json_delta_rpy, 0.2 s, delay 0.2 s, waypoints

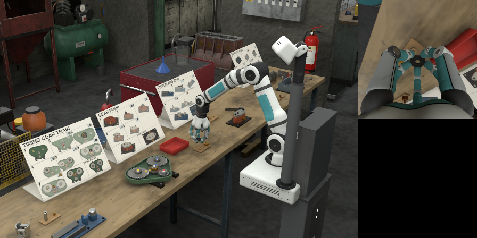R 592 -59 78, 10 -1 -100, 97 -24 10, 31, tips 0 -23 146, 23 -7 145, 14 19 146, -13 19 145, -22 -7 146. Base. Camera -727 1859 1247, 55 -73 -41, -79 -61 0

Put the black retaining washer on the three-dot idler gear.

{"arm": {"position": {"x": 4.0, "y": 65.2, "z": 30.3}, "rotation": {"roll": -6.6, "pitch": -14.3, "yaw": 21.3}, "grip": 0.10, "thumb": {"thumb_x": 0.0, "thumb_y": 8.3, "thumb_z": -4.1}, "index": {"index_x": -11.9, "index_y": 3.9, "index_z": -5.5}, "middle": {"middle_x": -6.8, "middle_y": -9.9, "middle_z": -5.8}, "ring": {"ring_x": 6.3, "ring_y": -9.2, "ring_z": -5.6}, "little": {"little_x": 11.6, "little_y": 3.7, "little_z": -6.1}}, "base": {"forward": -0.2, "left": 0.4, "turn_left": 0.0}}
